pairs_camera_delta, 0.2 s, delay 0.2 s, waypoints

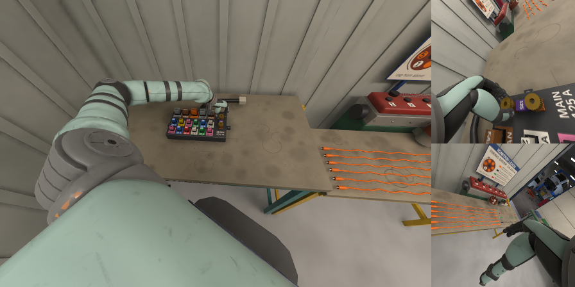R 590 154 126, 2 56 83, 87 -42 27, 81, tips 13 -10 103, 18 89 104, 3 90 105. L 29 -140 733, 0 56 83, -87 41 -28, 18, tips 13 -24 104, 19 -55 106, 3 -55 104. Base. Camera 599, -2 -56 -83

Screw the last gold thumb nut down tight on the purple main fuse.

R: position x=+0 y=+0 z=+0 rotation rx=+0.2 ry=+0.2 rz=-0.1 | L: position x=-1 y=+0 z=+0 rotation rx=+0.1 ry=+13.6 rz=+20.0 grip=-14 thumb thumb_x=+1 thumb_y=-13 thumb_z=-4 index index_x=-1 index_y=+13 index_z=-4 middle middle_x=+0 middle_y=+4 middle_z=-1 | base forward=+0 left=+0 turn_left=+0.0
